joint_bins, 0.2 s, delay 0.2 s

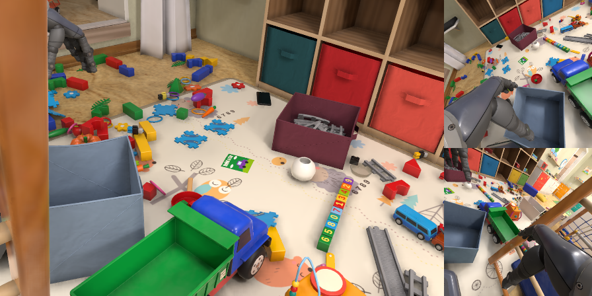R joints -31 4 -2 124 8 -85 0, 356 25 535, 2 15 -99, 79 60 11, 96, tips 15 -12 123, 21 106 124, 4 106 125, -13 107 122, -28 104 102. L joints -58 46 92 132 -61 -88 35, 307 352 548, 20 -12 -97, 16 -97 16, 96, tips 15 12 123, 21 -106 124, 4 -106 125, -13 -107 122, -28 -104 102. Torso joints 196. Camera 1129 -40 907, -56 63 -54, 72 69 7

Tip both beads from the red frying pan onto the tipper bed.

127 129 129 128 128 128 128 255 128 128 128 128 128 128 128 128 128 128 128 128 128 128 128 128 128 128 128 128 128 128 255 128 128 128 128 128 128 128 128 128 128 128 128 128 128 128 114
